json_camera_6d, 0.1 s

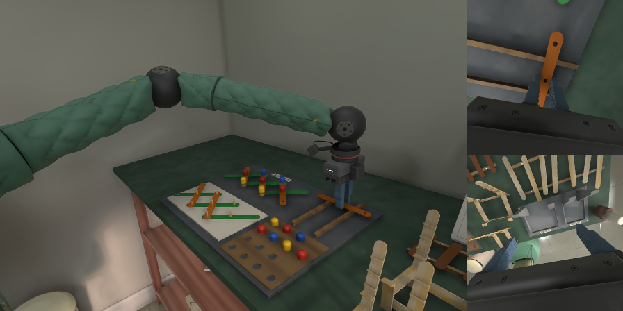R 358 80 185, 8 94 34, 55 24 -80, 110. L 287 121 753, 9 94 34, 80 -27 53, 17. Base. Camera 422, -9 -94 -34
{"right": {"position": [0.358, 0.080, 0.185], "rotation": [0.834, -0.251, 0.491, 0.545, 0.241, -0.803], "gripper": 0.110}, "left": {"position": [0.287, 0.121, 0.753], "rotation": [-0.591, -0.223, 0.775, 0.802, -0.267, 0.534], "gripper": 0.017}, "base": [0.000, 0.000, 0.000]}

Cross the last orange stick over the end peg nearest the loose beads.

{"right": {"position": [0.359, 0.080, 0.185], "rotation": [0.834, -0.251, 0.491, 0.545, 0.241, -0.803], "gripper": 0.110}, "left": {"position": [0.286, 0.115, 0.751], "rotation": [-0.591, -0.224, 0.775, 0.802, -0.266, 0.535], "gripper": 0.000}, "base": [0.000, 0.000, 0.000]}
